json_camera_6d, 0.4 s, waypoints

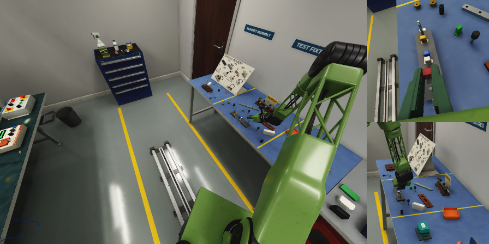R 565 -44 1095, -34 -5 94, 89 -35 30, 14. Base. Camera 892, 0 -65 -76
{"arm": {"position": [0.565, -0.044, 1.095], "rotation": [-0.316, -0.935, -0.164, 0.887, -0.352, 0.299], "gripper": 0.014}, "base": [0.000, 0.000, 0.000]}

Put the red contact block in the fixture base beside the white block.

{"arm": {"position": [0.562, -0.010, 1.134], "rotation": [-0.320, -0.933, -0.165, 0.884, -0.357, 0.303], "gripper": 0.000}, "base": [0.000, 0.000, 0.000]}
